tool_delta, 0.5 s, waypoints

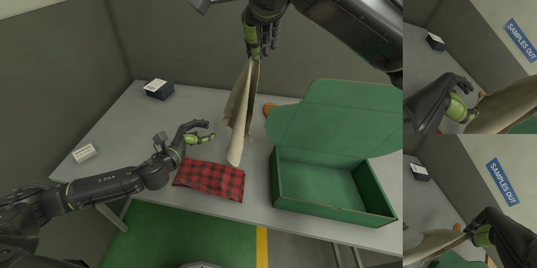R 124 178 419, 26 95 17, -2 -17 99, 0, tips 13 45 123, 22 49 125, 3 48 126, -12 47 121, -27 49 109. L 23 416 406, 92 11 36, 37 -7 -93, 40, tips 15 -20 124, 24 -74 125, 6 -74 125, -10 -40 66, -22 -39 59. Base. Head 12 47. Camera 596, 0 73 68, 100 0 0

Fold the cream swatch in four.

R499500500500500500501t505526487i497482492m502491495l499500500 L501495549508497496501t500500500i500500500m500500500r500500500l500500500 B500500500
